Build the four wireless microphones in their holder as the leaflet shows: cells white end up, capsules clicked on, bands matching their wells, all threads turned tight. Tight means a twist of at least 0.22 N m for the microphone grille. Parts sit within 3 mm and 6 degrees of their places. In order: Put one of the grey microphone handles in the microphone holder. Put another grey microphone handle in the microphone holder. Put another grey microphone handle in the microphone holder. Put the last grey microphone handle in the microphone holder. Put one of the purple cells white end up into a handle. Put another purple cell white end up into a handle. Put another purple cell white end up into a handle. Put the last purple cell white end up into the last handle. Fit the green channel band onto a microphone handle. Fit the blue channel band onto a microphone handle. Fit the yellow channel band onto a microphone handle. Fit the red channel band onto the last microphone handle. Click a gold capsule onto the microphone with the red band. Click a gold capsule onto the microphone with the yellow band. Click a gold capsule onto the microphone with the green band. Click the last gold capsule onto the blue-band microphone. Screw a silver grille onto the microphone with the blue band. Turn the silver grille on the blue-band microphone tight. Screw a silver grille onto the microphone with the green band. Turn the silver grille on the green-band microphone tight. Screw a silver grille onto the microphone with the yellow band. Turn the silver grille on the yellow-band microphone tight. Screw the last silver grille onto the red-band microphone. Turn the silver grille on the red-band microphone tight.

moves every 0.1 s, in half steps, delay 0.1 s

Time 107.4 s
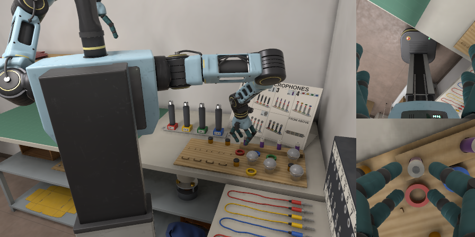C524 R567648517516597518576500435028t519478631i519522631m481522631r481477631e565547447 L414525540500600500599500515112t519566631i519434631m481434631r481566631e380494475

Rt500512500i500489500m500488500r500512500
Rt500504499i500495499m500495499r500505499
Rt500504500i500496500m500496500r500504500
Rt500501500m500495500r500506500
Rt499500500m500496500r500505500
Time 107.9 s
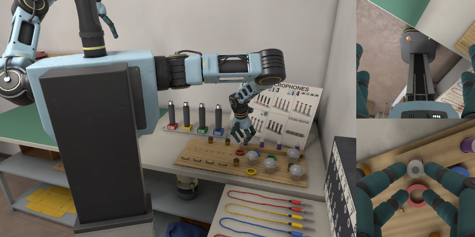C524 R567648517516597518576500435017t519483631i519517631m481516631r481484631e565547447 L414525540500600500599500515112t519566631i519434631m481434631r481566631e380494475

Rm500495500r500505500
Rt500504498i500494498m500496498r500504498
Rt501510497i500487496m500490496r500509496
Rt501513496i500482493m500486493r500514493
Rt500511496
